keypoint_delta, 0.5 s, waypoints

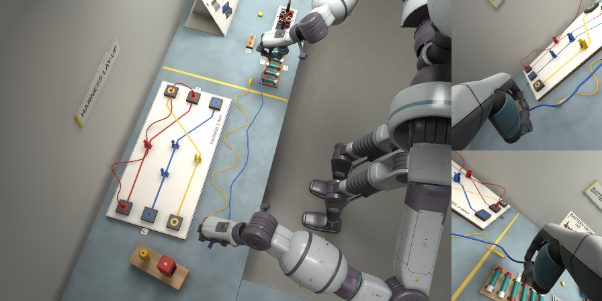R 228 1360 1031, -3 99 12, -95 -6 30, 0, tips 23 45 133, 28 64 136, 9 54 87. L 13 1365 296, -12 98 -16, 95 6 -31, 0, tips 24 -46 133, 28 -66 136, 9 -55 85. Base. Camera 1495, 4 91 41, 100 -4 0

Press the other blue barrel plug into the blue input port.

R439471531505499499496499503t502504499i501495497m500500501 L403461517500499496500499496t501497499i501504498m500500501 B500500500
